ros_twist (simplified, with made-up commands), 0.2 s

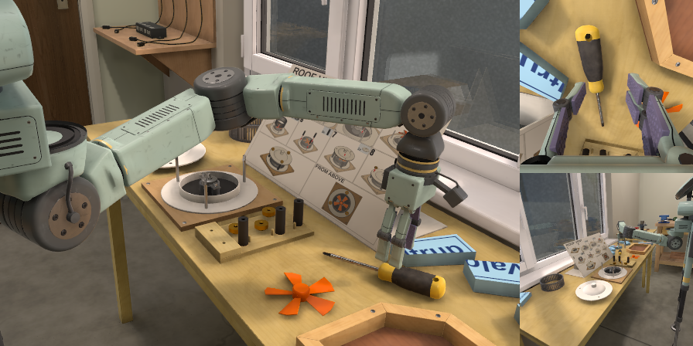R 747 -193 88, -4 5 -100, -95 -32 2, 58. Base. Camera 135 -740 568, 47 78 -40, 86 -51 1

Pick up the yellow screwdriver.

twist: {linear: {x: 0.104, y: -0.016, z: -0.063}, angular: {x: 0.08, y: -0.01, z: 0.37}}
gripper: {position: 0.058}
cmd_vel: {linear: {x: 0.000, y: 0.000}, angular: {z: 0.00}}
